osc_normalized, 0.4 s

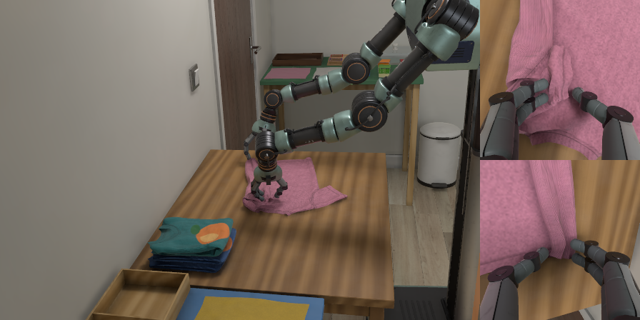R 660 -206 32, 34 20 -92, 93 6 36, 31, tips 0 -25 145, 12 23 146, -12 24 146. L 583 103 27, 4 -42 -91, -99 -10 0, 34, tips 0 26 145, 12 -24 147, -12 -24 146. Base. Camera 416 1729 861, 14 -91 -39, -99 -13 -7

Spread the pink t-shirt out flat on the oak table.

[-0.033, 0.000, -0.003, 0.000, 0.000, 0.000, 0.49, 0.000, 0.009, -0.001, 0.000, 0.000, 0.000, 0.000, 0.000, 0.000, -0.035, -0.007, -0.003, 0.000, 0.000, 0.000, 0.48, 0.000, 0.000, 0.000, 0.000, 0.000, 0.000, 0.000, 0.000, 0.000, 0.000, 0.000, 0.000]
